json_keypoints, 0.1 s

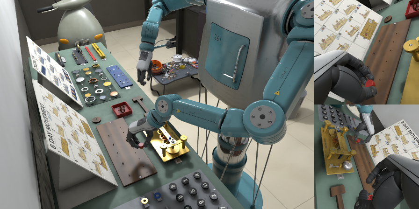R 339 -227 156, -1 0 -100, 76 65 0, 10, tips 18 30 106, 17 65 108, 6 44 74. L 477 23 67, 0 0 -100, -83 56 0, 12, tips 16 -35 123, 24 -61 125, 7 -62 125. Base. Camera 692 640 717, -34 -73 -59, -89 45 -4
{"right": {"points": [339.3, -227.5, 276.3, 327.4, -236.9, 156.3, 349.9, -217.7, 156.2], "thumb": [18.0, 29.7, 105.8], "index": [17.4, 64.8, 108.0], "middle": [6.3, 43.7, 74.1]}, "left": {"points": [476.5, 22.6, 187.4, 463.6, 31.8, 67.4, 490.1, 13.8, 67.4], "thumb": [15.6, -34.8, 123.4], "index": [23.7, -61.5, 124.9], "middle": [6.5, -62.1, 124.6]}, "base": [0.0, 0.0, 0.000]}

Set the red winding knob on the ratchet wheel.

{"right": {"points": [339.3, -227.5, 276.3, 327.3, -237.0, 156.3, 350.0, -217.5, 156.2], "thumb": [17.9, 29.7, 105.8], "index": [17.1, 64.6, 108.0], "middle": [6.3, 43.7, 74.2]}, "left": {"points": [476.4, 22.5, 188.9, 468.2, 28.4, 68.9, 484.7, 17.2, 68.9], "thumb": [16.4, -47.1, 119.2], "index": [22.6, -56.4, 123.6], "middle": [6.3, -56.5, 122.7]}}
